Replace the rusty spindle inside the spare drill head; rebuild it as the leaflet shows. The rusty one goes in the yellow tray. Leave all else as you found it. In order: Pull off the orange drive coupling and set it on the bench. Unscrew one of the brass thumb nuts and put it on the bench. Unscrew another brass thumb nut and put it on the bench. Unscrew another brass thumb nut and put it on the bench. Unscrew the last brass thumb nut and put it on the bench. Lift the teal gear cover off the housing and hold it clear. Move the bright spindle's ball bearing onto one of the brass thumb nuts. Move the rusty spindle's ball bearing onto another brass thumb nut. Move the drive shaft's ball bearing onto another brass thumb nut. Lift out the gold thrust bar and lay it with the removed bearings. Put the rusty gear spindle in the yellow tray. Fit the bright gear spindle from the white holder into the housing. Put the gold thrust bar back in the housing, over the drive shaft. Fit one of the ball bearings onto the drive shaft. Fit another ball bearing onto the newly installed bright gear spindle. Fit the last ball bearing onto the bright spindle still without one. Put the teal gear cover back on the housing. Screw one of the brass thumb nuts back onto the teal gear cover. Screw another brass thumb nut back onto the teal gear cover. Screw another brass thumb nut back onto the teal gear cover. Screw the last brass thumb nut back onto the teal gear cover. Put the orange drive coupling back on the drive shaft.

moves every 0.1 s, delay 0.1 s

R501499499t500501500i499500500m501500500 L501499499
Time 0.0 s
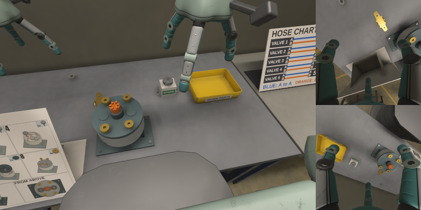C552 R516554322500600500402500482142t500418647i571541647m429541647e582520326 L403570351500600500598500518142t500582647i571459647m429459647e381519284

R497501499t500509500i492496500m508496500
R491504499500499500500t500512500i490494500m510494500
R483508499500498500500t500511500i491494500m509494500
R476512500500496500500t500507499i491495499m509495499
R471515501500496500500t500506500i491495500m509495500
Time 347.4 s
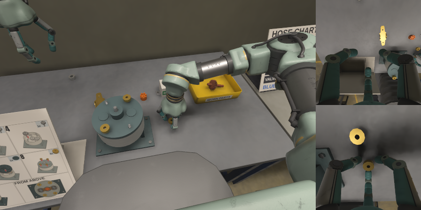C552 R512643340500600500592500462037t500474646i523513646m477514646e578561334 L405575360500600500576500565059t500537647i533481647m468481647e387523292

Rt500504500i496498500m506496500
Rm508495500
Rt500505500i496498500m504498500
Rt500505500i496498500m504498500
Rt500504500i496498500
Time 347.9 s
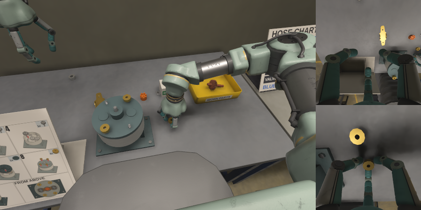C552 R512643340500600500592500462027t500479646i519511646m482510646e578561334 L405575360500600500576500565059t500537647i533481647m468481647e387523292

Rt500500499i499500500m501500500
Rt500505497i493496496m507496496
Rt500511495i486492492m514492492
Rt500514494i482490490m518489489
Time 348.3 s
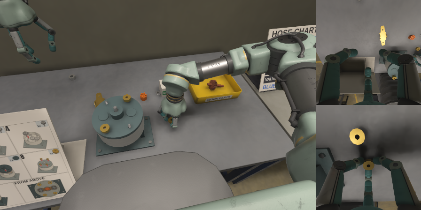C552 R512643340500600500592500462023t500481646i517510646m484509646e578561334 L405575360500600500576500565059t500537647i533481647m468481647e387523292

Rm517490490
R501496499i484490491
R501492499
R501483499
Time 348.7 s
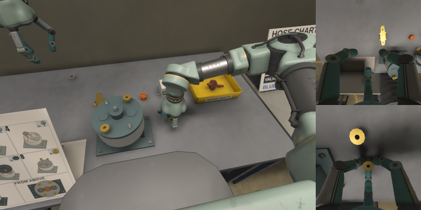C552 R512643340500600500592500462021t500481646i516510645m485509645e579561334 L405575360500600500576500565059t500537647i533481647m468481647e387523292

R500473499
R499458498500494500500
R498444498500483500500
R494432498500468500500
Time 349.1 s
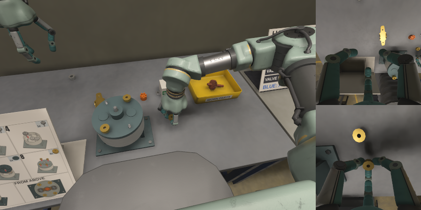C552 R512634340500600500594500465021t500481646i516510645m485509645e579553334 L405575360500600500576500565059t500537647i533481647m468481647e387523291

R490425498500454500500
R482424497500444500500
R473426496500439500500
R461433495500437500500
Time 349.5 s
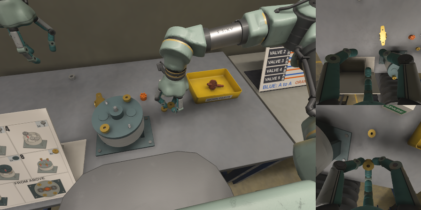C552 R508611340499600500599501513021t500481646i516510645m485509645e576535333 L405575360500600500576500565059t500537647i533481647m468481647e387523292

R448444495500436500500
R437459494500436500500
R428474493501436500500
R424486492501436500500
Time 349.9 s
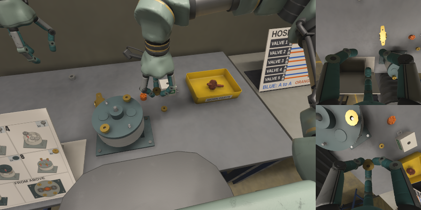C552 R492594338500600500567500574021t500481646i516510645m485509645e558523333 L405575360500600500576500565059t500537647i533481647m468481647e387523292

R422493492501436500500
R423500492500437500500
R426506493500437500500
R439515494500441501500i485489491m516490491
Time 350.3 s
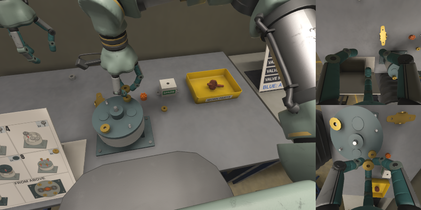C552 R467592336500600500503500600021t500481646i516509645m485509645e533522331 L405575360500600500576500565059t500537647i533481647m468481647e387523292

R460523496500448501500
R480525497500461501500
R493520498501477501500
R499512499501489501500
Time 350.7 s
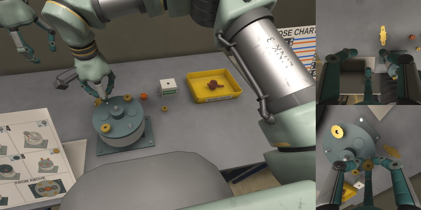C552 R454599335500600499451501587021t500481646i517509645m485509645e523527330 L405575360500600500576500565059t500537647i533481647m468481647e388523292

hold
hold
hold
hold
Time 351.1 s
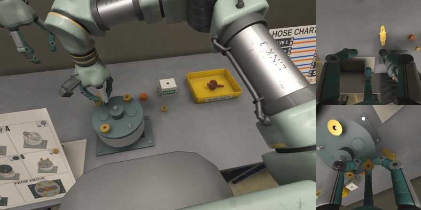C552 R453602335500600500445500584021t500481646i517509645m485509645e522528330 L405575360500600500576500565059t500537647i533481647m468481647e387523292

hold
R502499499
Rt500514493m515490491
R502499499
R503499499
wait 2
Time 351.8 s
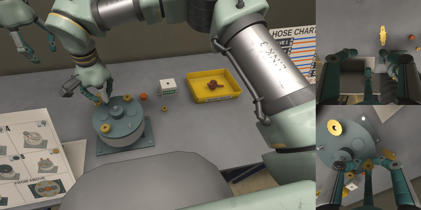C552 R453602335500600500446500584021t500481646i517509645m485509645e523528330 L405575360500600500576500565059t500537647i533481647m468481647e387523292

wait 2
R502499500
R502499502
R503499504m514489491
hold
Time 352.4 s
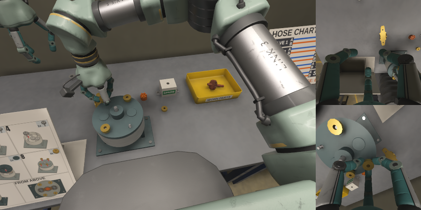C552 R453602336500600500446500584021t500481646i517509645m485509645e523529331 L405575360500600500576500565059t500537647i533481647m468481647e387523292

R502499502
R501500500
R501501500
R501503499
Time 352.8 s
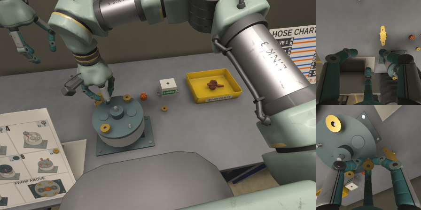C552 R454602337500600500446500584021t500481646i517509645m484508645e523529331 L405575360500600500576500565059t500537647i533481647m468481647e387523292

R501504499
R502505499
R502506499
R502506499
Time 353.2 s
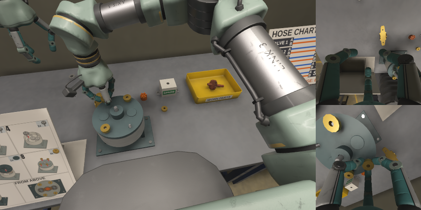C552 R454604337500600500446500584021t500481646i517509645m484508645e523530331 L405575360500600500576500565059t500537647i533481647m468481647e387523292

R501506499
hold
hold
hold
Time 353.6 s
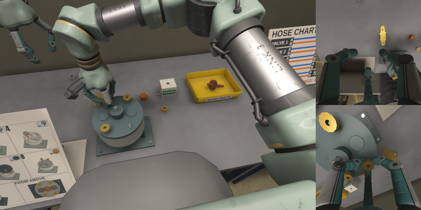C552 R454606337500600500446500584021t500481645i517509645m484508645e522531331 L405575360500600500576500565059t500537647i533481647m468481647e387523292

R501501499500514500500
R501501499500529500500m515491492
R501501498500548500500
R501501499500560500500
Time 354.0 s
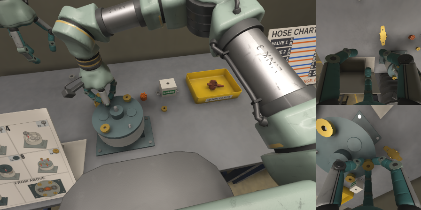C552 R454606337500600500467500595021t500481645i517509645m485509645e522531331 L405575360500600500576500565059t500537647i533481647m468481647e387523292

R501501499500568501500
R501500499500572501500
R500500499500573501500
R500500499500574500500
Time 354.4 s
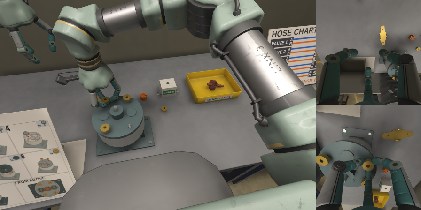C552 R454606337500600500541500591021t500481645i517509645m485509645e523533332 L405575360500600500576500565059t500537647i533481647m468481647e387523292

R500500500500574500500
R500500500500574500500e500512503
R500500500500573501500
R501500500500573501500m515489491
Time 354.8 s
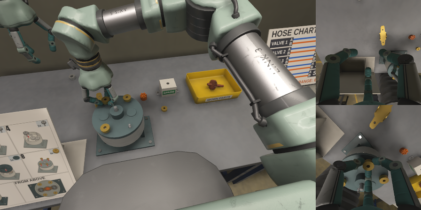C552 R454606337500600500594500533021t500481645i517509645m484509646e523535333 L405575360500600500576500565059t500537647i533481647m468481647e387523292

R501500501500573500500
R501500501500574500500
R501500501500574500500
R501500501501574500500
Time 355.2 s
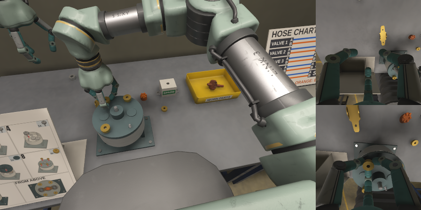C552 R454606337500600500589500455021t500481645i516509645m484509646e524538334 L405575360500600500576500565059t500537647i533481647m468481647e387523292

R501500501500574500500
R502500501500573500500
R502499501500573500500
R502499501500573500500e499514502
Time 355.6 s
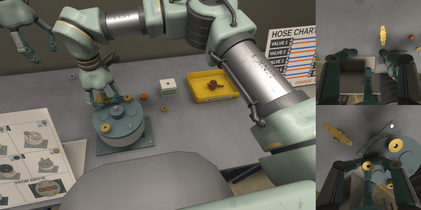C552 R454606337500600500530500405021t500481645i516509645m484509646e524540334 L405575360500600500576500565059t500537647i533481647m468481647e387523292

R502499501500574500500
R502499500500574500500
R502499500500574500500
R503499500500574500500
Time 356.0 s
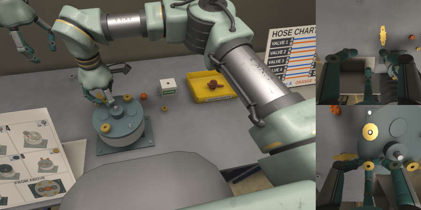C552 R453606337500600500452500412021t500481645i517509645m484509646e524544335 L405575360500600500576500565059t500537647i533481647m468481647e388522292

R503499500500574500500
R503499500500573500500e498517501
R502499499500573500500
R502499499500572500500
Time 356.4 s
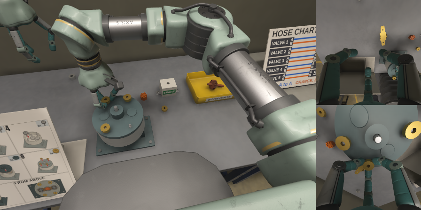C552 R454605337500600500404500474021t500482645i517509645m484509646e525548335 L405574360500600500576500565059t500537647i533481647m468481647e388522292

R502499499500564500500
R502499499500554500500
R502499499500546500500
R502499499500536501500e494536498 Le502502503
